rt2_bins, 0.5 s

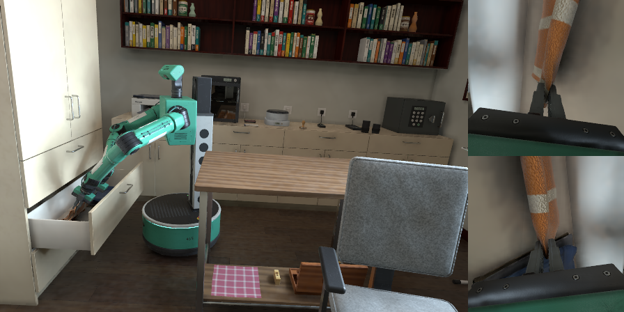R 601 104 106, 47 -18 -87, 81 -31 50, 9. L 666 270 109, 48 -18 -86, -81 30 -51, 8. Base. Camera 398 2090 909, -34 -90 -26, -94 33 6

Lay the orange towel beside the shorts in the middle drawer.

0 117 132 124 134 145 128 240 117 132 124 134 143 128 242 128 128 128
